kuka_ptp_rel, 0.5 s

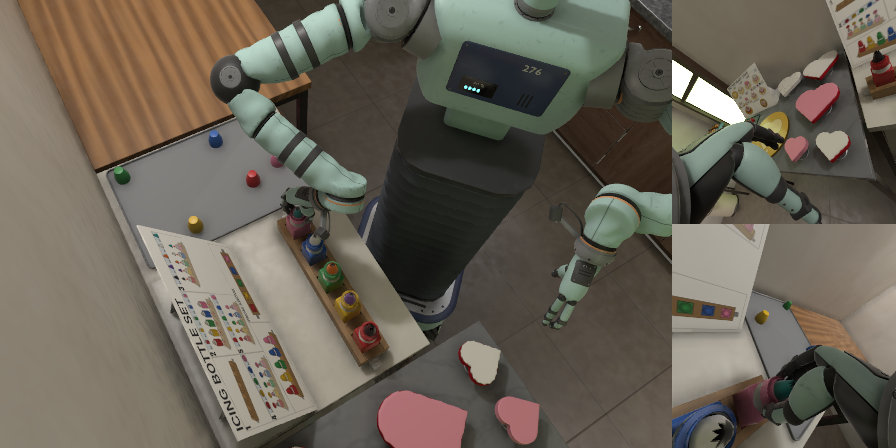R joints 51 63 -78 123 115 -142 -127, 307 -312 111, 0 0 -100, -23 -97 0, 32, tips 13 16 105, 18 61 106, 3 60 106. L joints 71 78 -80 143 67 -87 117, 374 209 245, 0 0 -100, -100 0 0, 81, tips 13 10 103, 18 -89 104, 3 -90 105. Torso joints 344. Base. Camera 800 -135 1137, -44 -8 -90, -31 95 7

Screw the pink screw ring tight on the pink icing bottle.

R: PTP_REL {A1 3.10, A2 -0.39, A3 0.09, A4 -8.94, A5 12.11, A6 7.77, A7 13.64}
R: GRIP(14.8)
R: SET_thumb({thumb_x 2.7, thumb_y 24.8, thumb_z -10.1})
R: SET_index({index_x -0.7, index_y -15.8, index_z -6.2})
R: SET_middle({middle_x 0.7, middle_y -9.0, middle_z -3.8})
L: PTP_REL {A1 0.17, A2 0.02, A3 0.06, A4 0.05, A5 0.24, A6 -0.10, A7 0.02}
SET_torso({t1 -0.8})
